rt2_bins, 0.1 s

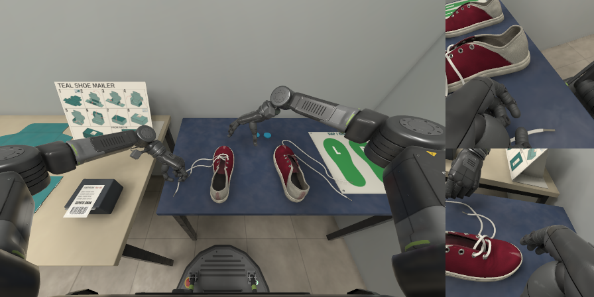R 549 -84 147, -24 12 -96, 47 88 0, 96, tips 15 -12 123, 21 106 124, 4 106 125, -13 107 122, -28 105 102. L 402 195 38, -44 0 -90, 0 100 0, 6, tips 17 -32 106, 18 -62 108, 7 -44 74, -10 -40 66, -21 -39 59. Base. Head 0 46. Camera 101 1 601, 65 0 -76, 0 -100 0

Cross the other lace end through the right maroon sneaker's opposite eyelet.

0 128 128 128 128 128 128 0 128 128 128 128 128 128 128 128 128 128 128 128 128 128 128 128 128 127 128 128 128 240 128 128 128 128 128 128 128 128 128 128 128 128 128 128 128 128 128 128 128 128
